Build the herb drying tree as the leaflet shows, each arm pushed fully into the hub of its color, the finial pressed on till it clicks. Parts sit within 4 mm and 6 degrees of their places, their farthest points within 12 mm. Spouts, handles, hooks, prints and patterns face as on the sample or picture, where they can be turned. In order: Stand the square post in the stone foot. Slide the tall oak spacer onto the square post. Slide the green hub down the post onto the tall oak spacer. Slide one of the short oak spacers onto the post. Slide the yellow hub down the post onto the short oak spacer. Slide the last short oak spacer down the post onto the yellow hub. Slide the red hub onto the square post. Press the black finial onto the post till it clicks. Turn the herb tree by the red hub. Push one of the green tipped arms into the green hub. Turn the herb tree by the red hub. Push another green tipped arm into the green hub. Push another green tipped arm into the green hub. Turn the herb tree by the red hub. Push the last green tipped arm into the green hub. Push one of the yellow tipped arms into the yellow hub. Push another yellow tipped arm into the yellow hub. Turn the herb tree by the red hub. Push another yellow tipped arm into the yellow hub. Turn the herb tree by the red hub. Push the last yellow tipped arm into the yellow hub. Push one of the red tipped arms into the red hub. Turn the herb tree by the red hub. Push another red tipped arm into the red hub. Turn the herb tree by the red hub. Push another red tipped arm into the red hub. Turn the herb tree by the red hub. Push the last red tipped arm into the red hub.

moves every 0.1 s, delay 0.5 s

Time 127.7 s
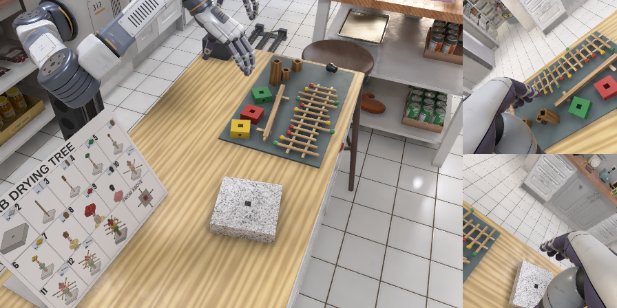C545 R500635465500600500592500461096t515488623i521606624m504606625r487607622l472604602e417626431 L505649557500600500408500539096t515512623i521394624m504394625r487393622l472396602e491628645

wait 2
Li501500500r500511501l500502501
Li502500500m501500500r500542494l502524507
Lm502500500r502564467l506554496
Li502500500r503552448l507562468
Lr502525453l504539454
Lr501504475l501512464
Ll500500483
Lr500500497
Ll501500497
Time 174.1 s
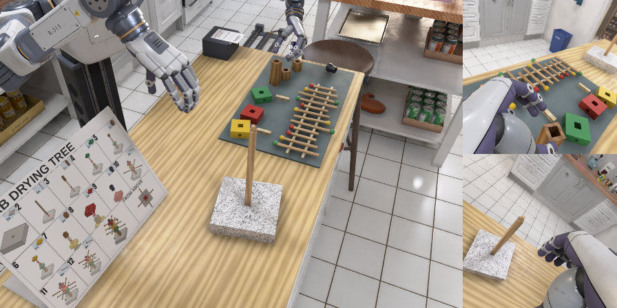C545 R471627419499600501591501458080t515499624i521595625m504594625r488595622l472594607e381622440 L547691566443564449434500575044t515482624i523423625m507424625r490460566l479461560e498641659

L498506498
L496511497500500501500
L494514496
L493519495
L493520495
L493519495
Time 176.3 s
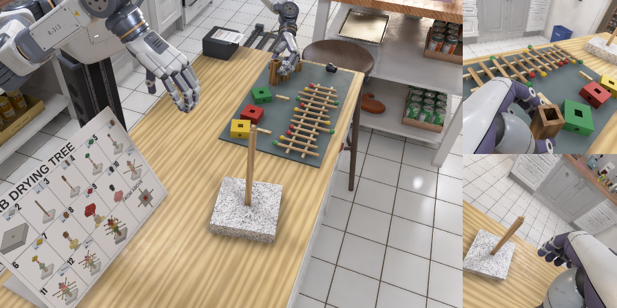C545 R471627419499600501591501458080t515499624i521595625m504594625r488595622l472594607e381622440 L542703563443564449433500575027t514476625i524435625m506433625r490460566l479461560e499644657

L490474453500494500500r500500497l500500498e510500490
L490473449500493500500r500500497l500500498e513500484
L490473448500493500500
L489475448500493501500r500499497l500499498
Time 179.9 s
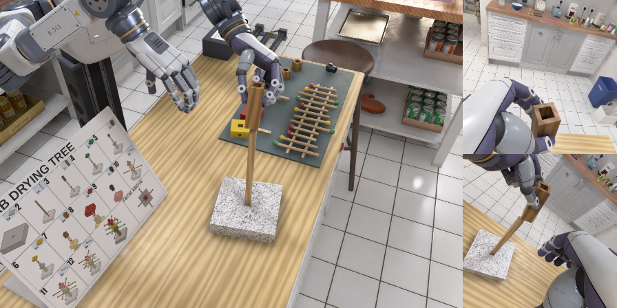C545 R472627419499600501591501458080t515499624i521595625m504594625r488595622l472594607e381622440 L514628418485564425402498518024t516473624i523434625m506434625r490458556l478458551e487618539

L499499498509499497500
L499498497509499496500
L499499498507499497500
hold
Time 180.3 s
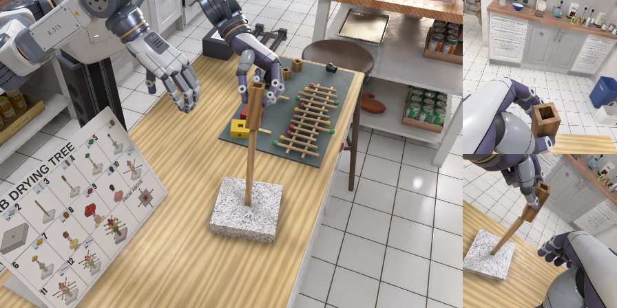C545 R472627419499600501591501458080t515499624i521595625m504594625r488595622l472594607e381622440 L514628417486566426402499517024t516473624i523434625m506434625r490458556l478458551e485618537

hold
L501500501
hold
hold
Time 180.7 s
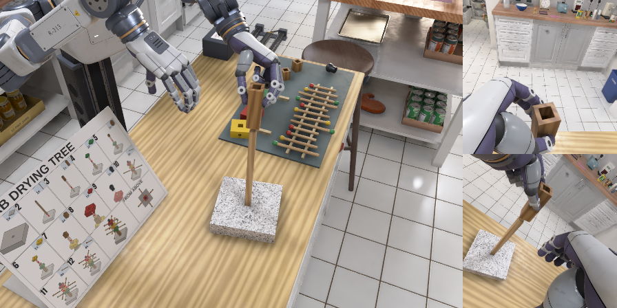C545 R471627419499600501591501458080t515499624i521595625m504594625r488595622l472594607e381622440 L514628417490574434401501516024t516473624i523434625m506434625r490458556l478458551e475616531

hold
hold
hold
L500502500
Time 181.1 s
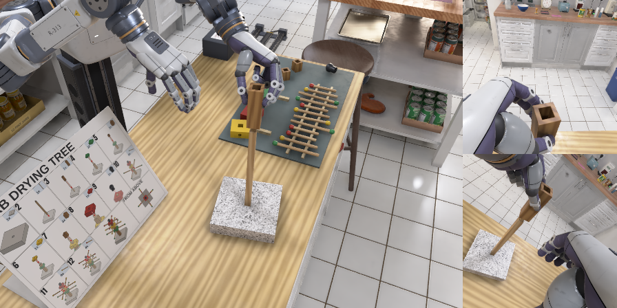C545 R472627419499600501591501458080t515499624i521595625m504594625r488595622l472594607e381622440 L514628417490575434401501516024t516473624i523434625m506434625r490458556l478458551e474616530

L500504501
L500506501
L500506501
L500506500
L500505500
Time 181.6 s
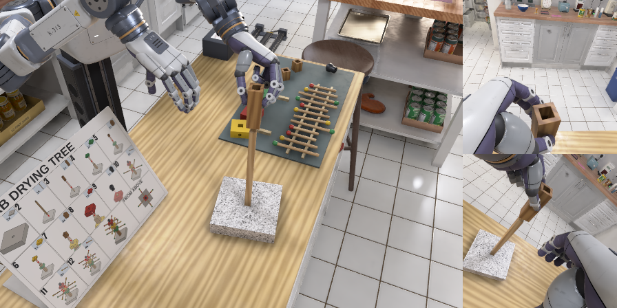C545 R471627419499600501591501458080t515499624i521595625m504594625r488595622l472594607e381622440 L514628417490575434401501516024t516473624i523434625m506434625r490458556l478458551e474616530

L500505500
L500505500
L500506500
L500505500
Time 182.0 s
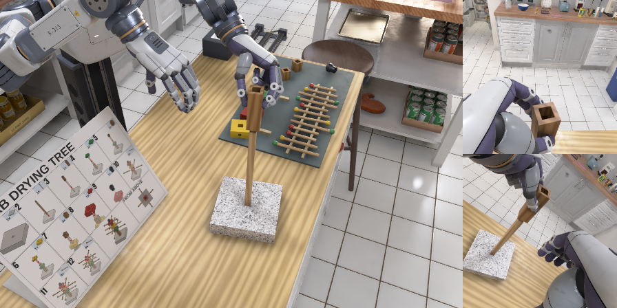C545 R472627419499600501591501458080t515499624i521595625m504594625r488595622l472594607e381622440 L514630417490575434401501516024t516473624i523434625m506434625r490458556l478458551e477617532

L500505500
L499505500t500486496m499509497r499499500
hold
hold
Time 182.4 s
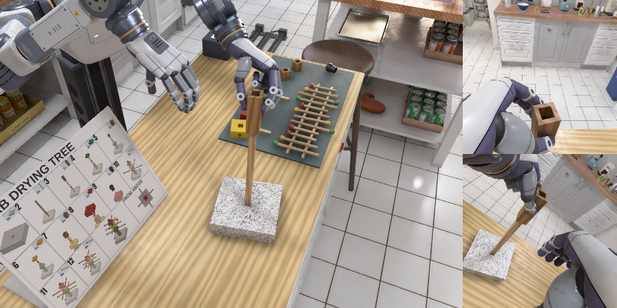C545 R471627419499600501591501458080t515499624i521595625m504594625r488595622l472594607e381622440 L514632417490575434401501516024t516473624i523434625m506434625r490458556l478458551e478618532

hold
L500504500
L500509500
L500519500500501500500e509505503
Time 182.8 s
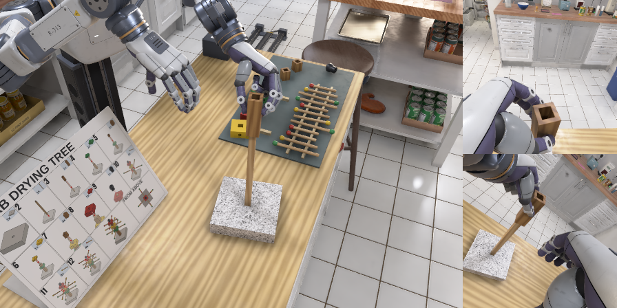C545 R471627419499600501591501458080t515499624i521595625m504594625r488595622l472594607e381622440 L514634417490575434401501516024t515473624i523434625m506434625r490457556l478458551e479619533

L500526500
L500534500
L499539500
L499541500
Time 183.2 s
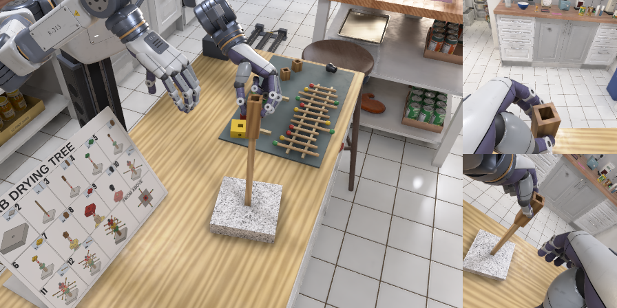C545 R471627419499600501591501458080t515499624i521595625m504594625r488595622l472594607e381622440 L513636417490575434401501516024t515473624i523434625m506434625r489457556l478458551e480620533

L499541500501501500500
L499541501
L499541500
L499541500e502518500
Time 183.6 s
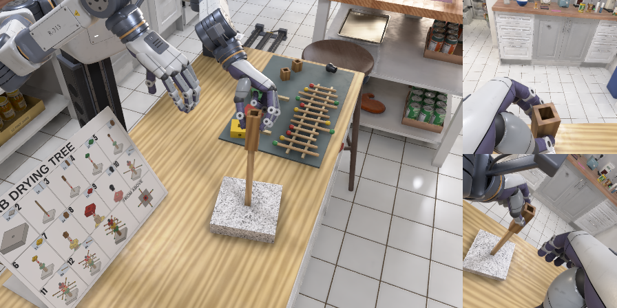C545 R471627419499600501591501458080t515499624i521595625m504594625r488595622l472594607e381622440 L513648417490575434401501517024t515473624i523434625m506434625r489457556l478458551e485625535

L499541500500501500500e502517501
L499541500
L499541500
L499540500
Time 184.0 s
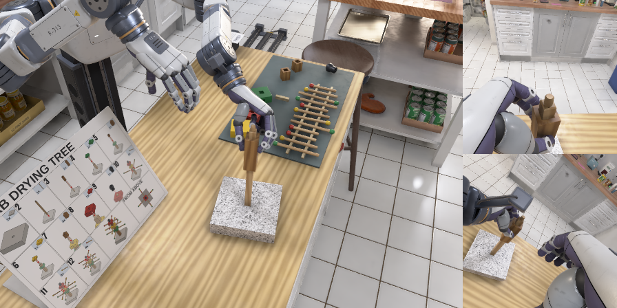C545 R471627419499600501591501458080t515499624i521595625m504594625r488595622l472594607e381622440 L513665417490575435402501517024t515473624i523434625m505434625r489457556l478458551e487633536

L499537500500500499500e496525500
L499530500
L499524500
L499513500
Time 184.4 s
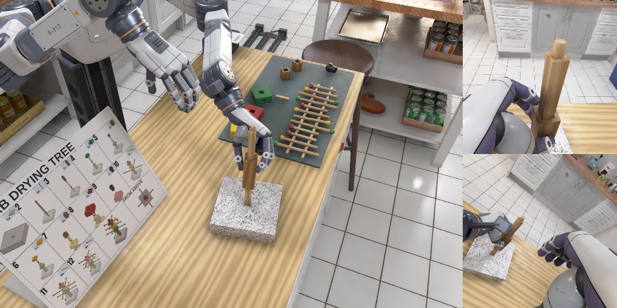C545 R472627419499600501591501458080t515499624i521595625m504594625r488595622l472594607e381622440 L513679417489575435402501518024t515473624i523434625m505434625r489457556l478458551e488639536

L499508501
L499503500
hold
hold
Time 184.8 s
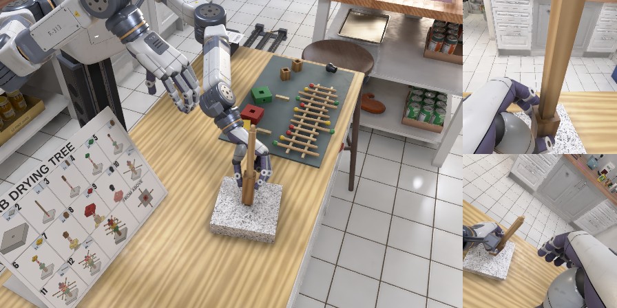C545 R472627419499600501591501458080t515499624i521595625m504594625r488595622l472594607e381622440 L513694417490575435402502518024t515473624i523434625m505434625r489457556l478458551e486649535

hold
L500501500t500483495i499508498m500510496
L499501502t501474491i499512496m500514494
L497501506t502473491i499513496m500515494
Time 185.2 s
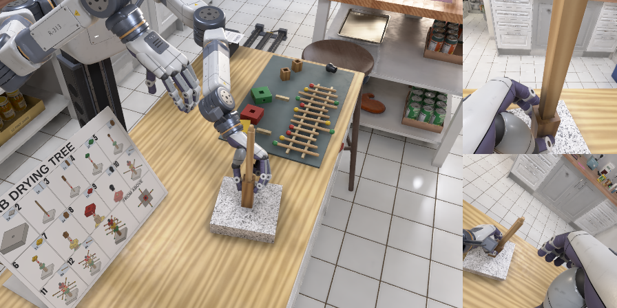C545 R471627419499600501591501458080t515499624i521595625m504594625r488595622l472594607e381622440 L513696417490575435402502518024t515473624i523434625m506434625r489457556l478458551e485650535

L495501511
L491501517
L488501523
L487501527
L486501529e523495525
L486501529
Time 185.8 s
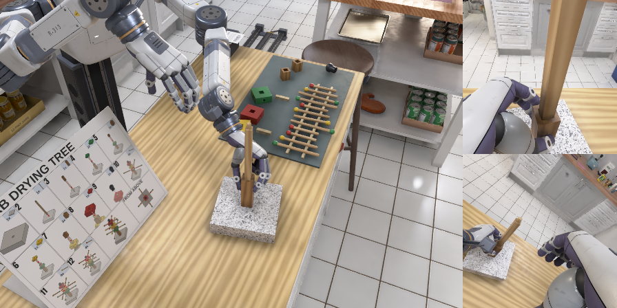C545 R471627419499600501591501458080t515499624i521595625m504594625r488595622l472594607e381622440 L512695419490575435402503518023t516472624i524434625m507434625r489457556l478458551e488650537

L486501529
L487501528
L487501528
L487501527
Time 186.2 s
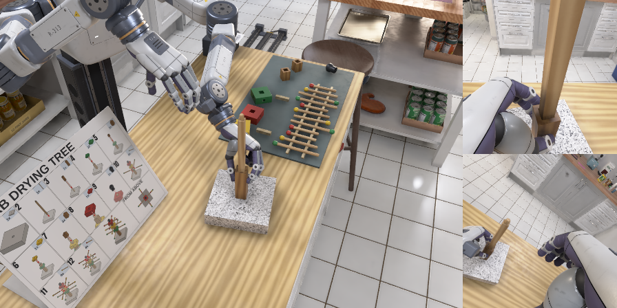C545 R471627419499600501591501458080t515499624i521595625m504594625r488595622l472594607e381622440 L507695428490575435402503518023t516472624i525434625m507434625r489457556l478458551e497650546

L486501527e512498518
L487501526e511497517
L488501524i497514496m499516493e509498515
L492501518
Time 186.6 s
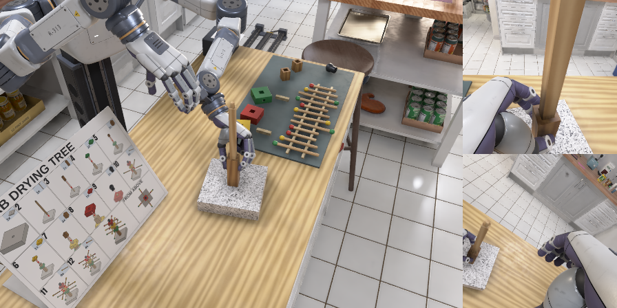C545 R472627419499600501591501458080t515499624i521595625m504594625r488595622l472594607e381622440 L502695438490575435402503518023t516472624i525434625m507434625r489457556l478458551e503649554

L495501511
L499501502
L502501497
L503501494
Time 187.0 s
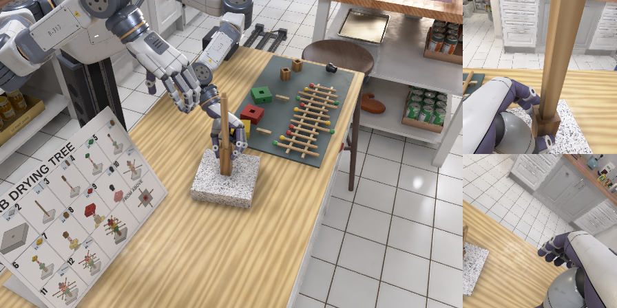C545 R471627419499600501591501458080t515499624i521595625m504594625r488595622l472594607e381622440 L497695448490575435402503518023t516472624i524434625m507434625r489457556l478458551e507649560

L503501494
L503501495
hold
hold
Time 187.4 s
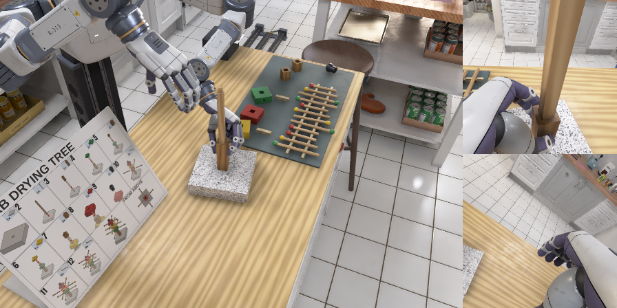C545 R471627419499600501591501458080t515499624i521595625m504594625r488595622l472594607e381622440 L496695450490575435402502518023t515472624i523434625m507434625r489457556l478458551e508649561

hold
Lt501486496i499506498m499508497
Lt499500500i500501500m500501500
Lt500502500i500498500m500498500
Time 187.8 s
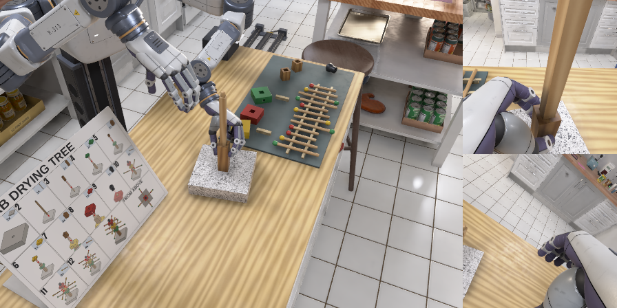C545 R471627419499600501591501458080t515499624i521595625m504594625r488595622l472594607e381622440 L497695448489575435402502518023t516473624i523435625m506435625r489457556l478458551e508649560

Lt500503500i500496500m501495500
Lt500509500i500489500m500490500r500501502l500501501
Lt500509499i500491500r500500504l501503503
Lt500506499i500495500r500501504l501502505
Lt500501500r500502507
Ll500500502
Lt500498500l500499503
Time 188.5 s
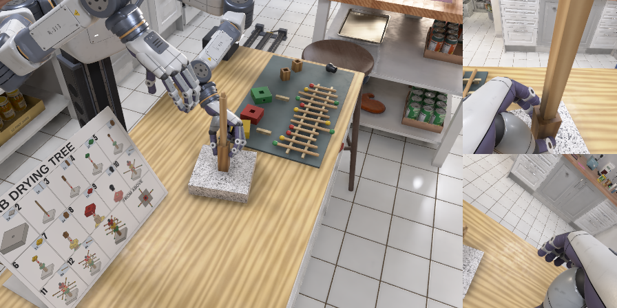C545 R471627419499600501591501458080t515499624i521595625m504594625r488595622l472594607e381622440 L497696448490575435402502518030t515476625i523432625m507431625r490457556l478458551e507649560

Lt500499500r500500502
hold
Lr500500501l500500501
L500499501
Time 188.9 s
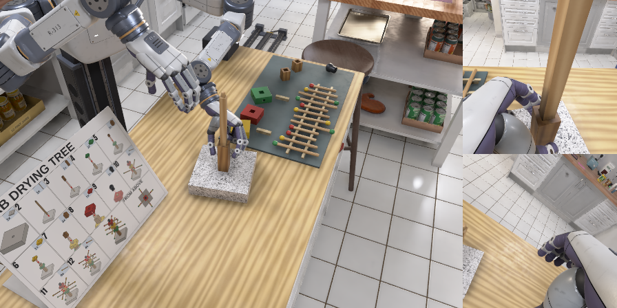C545 R471627419499600501591501458080t515499624i521595625m504594625r488595622l472594607e381622440 L497696448490575435402502518044t515483624i523425625m506424625r490459562l478461555e507649560

L500496504
L501491508l501500501
L503486514500501500500
L506483520500502500500e512487521
L509484528500505500500t500512500i501487500m500488500l500501501e516487532
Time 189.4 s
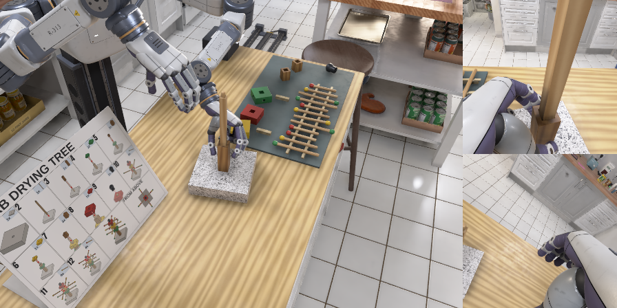C545 R471627419499600501591501458080t515499624i521595625m504594625r488595622l472594607e381622440 L497696448490575435402502518043t515482624i523425625m506424625r490460566l478460558e508649560

L512489535501509500500t500516500i501483500m500484500e518487542
L516497542501513500500e519492555
L520502547501517500500e517493564
L522508550501519500500e512496566
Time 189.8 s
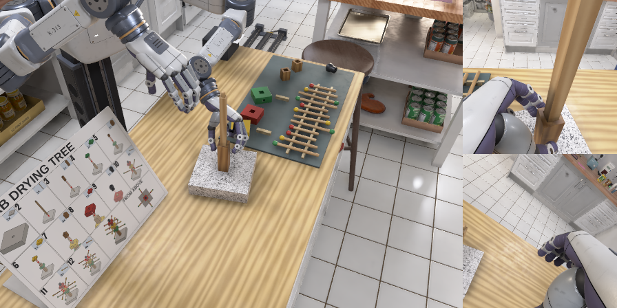C545 R471627419499600501591501458080t515499624i521595625m504594625r488595622l472594607e381622440 L498692452489575435402502519043t515482624i523425625m506424625r490460566l479460559e510646565

L523508551501520500500e507493566
L523509551501520500500e503487562
L522510551501520500500
L520508546501518500500
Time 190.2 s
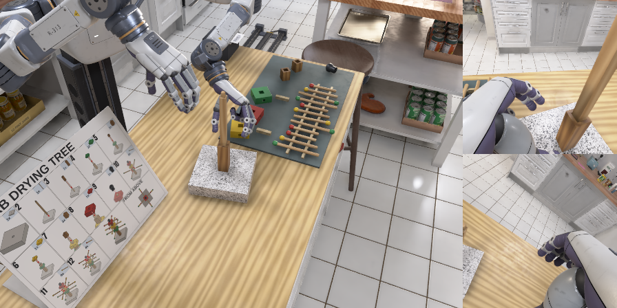C545 R471627419499600501591501458080t515499624i521595625m504594625r488595622l472594607e381622440 L503688466481576438405502532073t515497624i524409625m506409625r490460566l478461560e518642585

L517506538501515500500
L513505530501513499500
L512505527501511499500
L513505528501511500500e495505523
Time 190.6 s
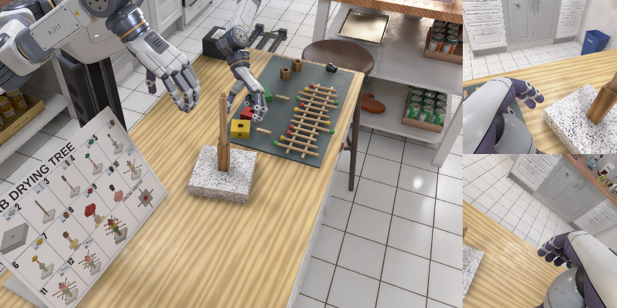C545 R471627419499600501591501458080t515499624i521595625m504594625r488595622l472594607e381622440 L511692487465577446417502556075t515498624i524408625m506408625r490460566l478461560e519638610

L513505529501512500500e495524526
L513507531501514500500
L516507537501516500500
L518508543501518500500
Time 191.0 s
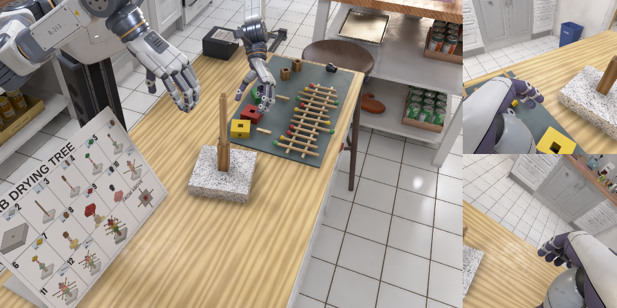C545 R471627419499600501591501458080t515499624i521595625m504594625r488595622l472594607e381622440 L517694502456578455430502571075t515498624i524408625m506408625r490460566l478461560e517632621

L519509547500519499500
L519509547500519499500
L517510542500518500500
L512511533500514500500
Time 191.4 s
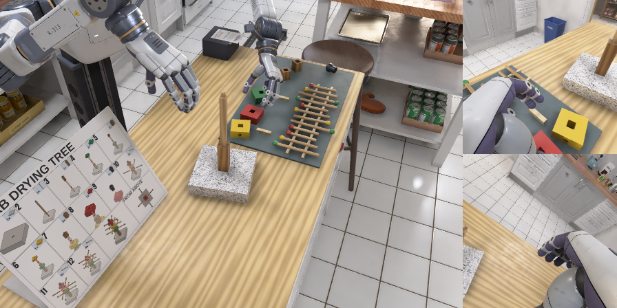C545 R472627419499600501591501458080t515499624i521595625m504594625r488595622l472594607e381622440 L522697514449578464442501582075t515498624i524408625m506408625r490460566l478461560e515641630

L507512521501510500500
L503510511501505499500
L500506503
hold
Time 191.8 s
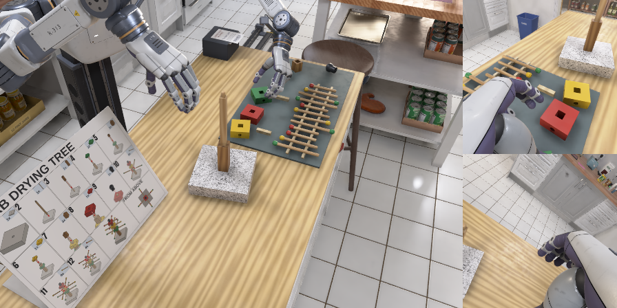C545 R471627419499600501591501458080t515499624i521595625m504594625r488595622l472594607e381622440 L530700533443579478464500593075t515498624i524408625m506408625r490460566l478461560e512646636

L500501500
hold
hold
L499503500
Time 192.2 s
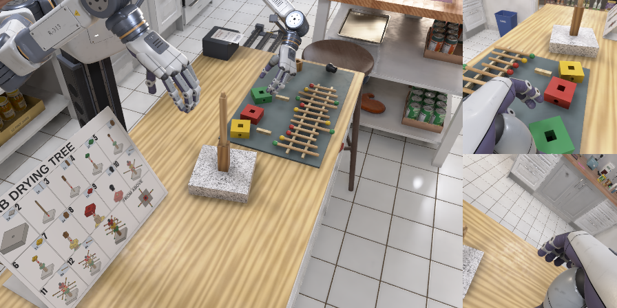C545 R471627419499600501591501458080t515499624i521595625m504594625r488595622l472594607e381622440 L532704541440579485476500597075t515498624i524408625m506408625r490460566l478461560e512647636

L498506500
L496511499
L495516499500500501500e501503497
L494519499e501503497
L495517499t500494500i499506500m500505500
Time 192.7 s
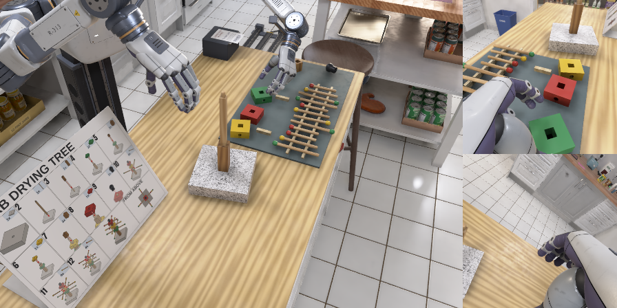C545 R471627419499600501591501458080t515499624i521595625m504594625r488595622l472594607e381622440 L532705541441579485476500597075t515498624i524408625m506408625r490460566l478461560e512647636

L495513499
L497509499t500494500i500506500m500505500
Lt500495500i500506500m500505500
Lt500495500i500506500m500505500
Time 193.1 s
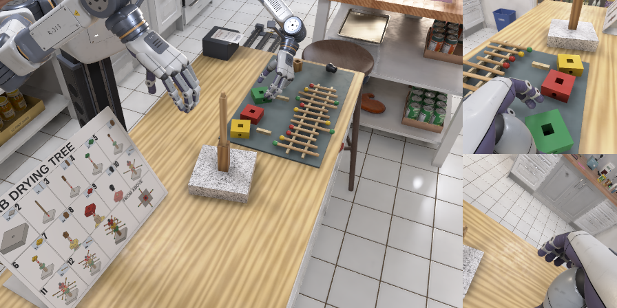C545 R471627419499600501591501458080t515499624i521595625m504594625r488595622l472594607e381622440 L530711541440579485475500597075t515498624i524408625m506408625r490460566l478461560e512648636

L500500500t500495500i500506500m500505500
Lt499500500i500501500m500505500
Lm500505500
L500499500t500495500i500502500m500501500l501500499
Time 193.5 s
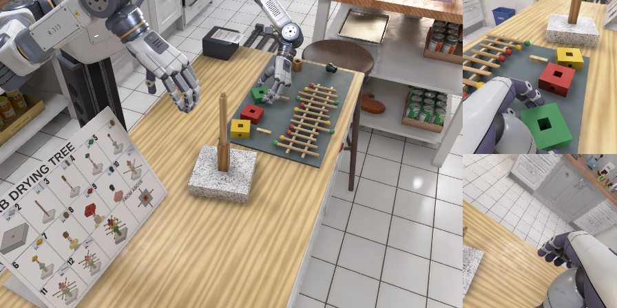C545 R471627419499600501591501458080t515499624i521595625m504594625r488595622l472594607e381622440 L529715540440579485476500597062t515492624i524415625m506414625r490460566l478461560e512650635

L500496500t501487499i500505500m500503499r500500497l501500497
L500491500t501482499i499507500m500505499
L499486499t501485499r500500497
L498480495500498500500t501485498i499509499m500508498r500500497l501499497
L496473489500496500500i500510499
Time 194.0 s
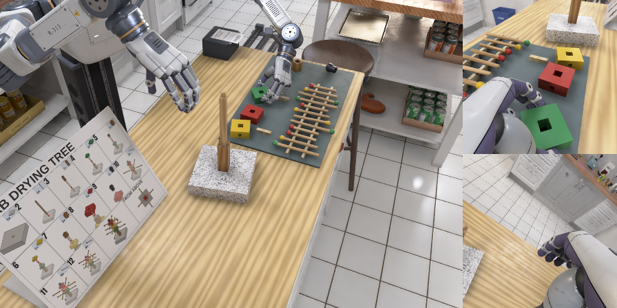C545 R471627419499600501591501458080t515499624i521595625m504594625r488595622l472594607e381622440 L529714540440579485475500597057t515491624i524418625m506419625r490460566l478461560e512650635

L494467481500493500500r500500497
L490464472500490500500m500507499r500499497l500500498
L488462466500487500500e503485496
L486462462500486500500t501485499i499508499r500499497l500500498e504481494
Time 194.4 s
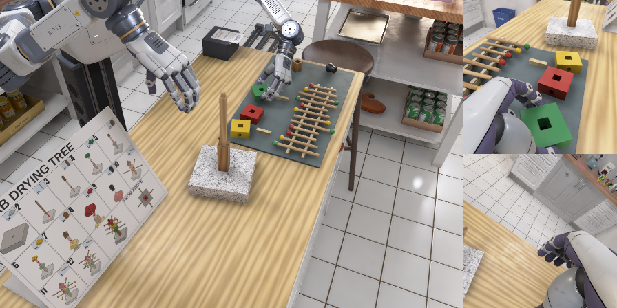C545 R472627419499600501591501458080t515499624i521595625m504594625r488595622l472594607e381622440 L529710540440579485475500597054t515488624i523418625m506418625r490460562l479461556e512648636

L486461461500485500500
L485461460500484500500
L485460460500484500500r500499499l500499499
L485460460500484500500
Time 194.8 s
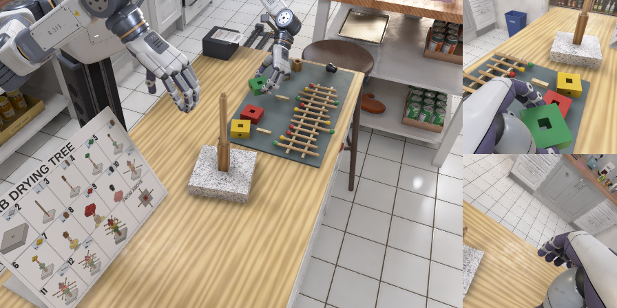C545 R471627419499600501591501458080t515499624i521595625m504594625r488595622l472594607e381622440 L526698531442579479465499594054t515488624i524419625m506419625r490460559l479460554e512645637

L485460460500485500500
L485460460500485500500r500499499l500499499e505469469
L486461460501484500500e504469465
L486461460501484500500e502469462
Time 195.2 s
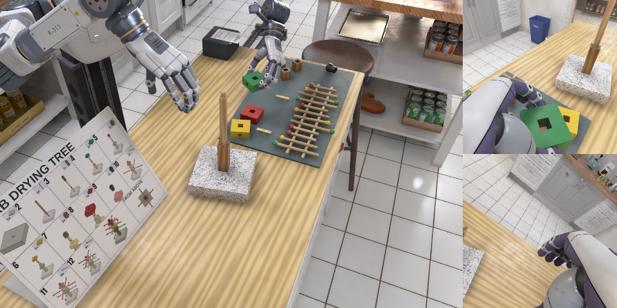C545 R471627419499600501591501458080t515499624i521595625m504594625r488595622l472594607e381622440 L520681514449579466444500583054t515489624i524419625m506419625r490459557l479460552e514635631

L485461460500484500500e500472459
L485460460500485500500e496469457
L485461460500485500500
L485463459500484500500
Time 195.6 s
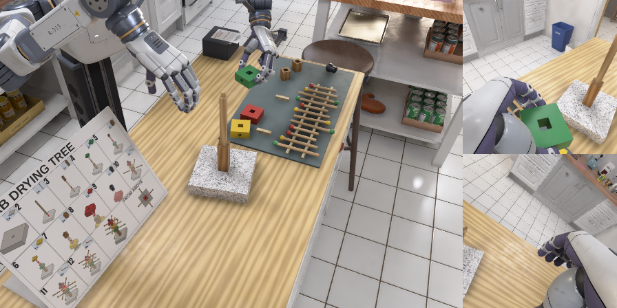C545 R472627419499600501591501458080t515499624i521595625m504594625r488595622l472594607e381622440 L514665497457580457429499570054t515489624i524419625m506419625r490458556l478458551e517624619

L484467457500484500500
L483472454500485500500
L482480452500485500500e476477441
L482487451500486500500e472481441
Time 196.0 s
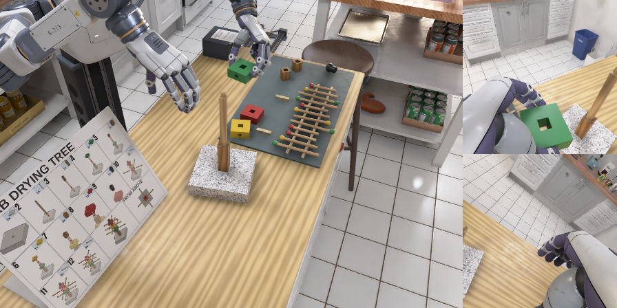C545 R472627419499600501591501458080t515499624i521595625m504594625r488595622l472594607e381622440 L509649481467580450416499554054t515489624i524419625m506419625r490458556l478458551e515612602

L484493456500487500500
L486498464500490500500
L491502476500493499500
L496504487500496499500
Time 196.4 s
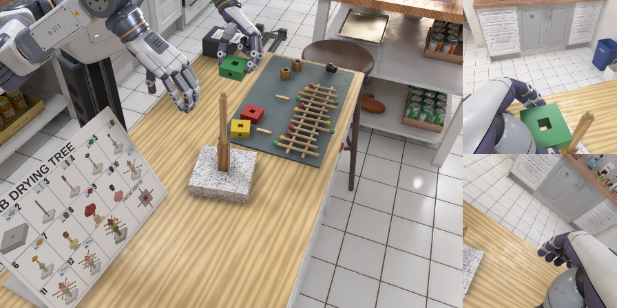C545 R472627419499600501591501458080t515499624i521595625m504594625r488595622l472594607e381622440 L503638463478580444406499535054t515489624i524419625m506419625r490458556l478458551e508603580

hold
L500502500
hold
hold
